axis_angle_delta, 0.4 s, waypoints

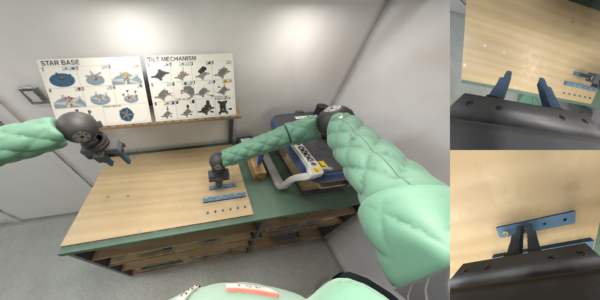R 644 -22 773, 0 0 -100, 6 -100 0, 10. L 590 375 1081, 25 2 -97, 7 -100 0, 55. Base. Head -6 43. Camera 145 -4 1528, 72 -7 -69, -10 -100 0

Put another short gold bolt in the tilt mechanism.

right position: 0.1 -0.7 1.9; rotation: 0.49 -0.86 0.14 0.3; gripper: 0.0
left position: 0.0 0.0 0.0
base: 0.0 0.0 0.0
head: -0.4 -0.1
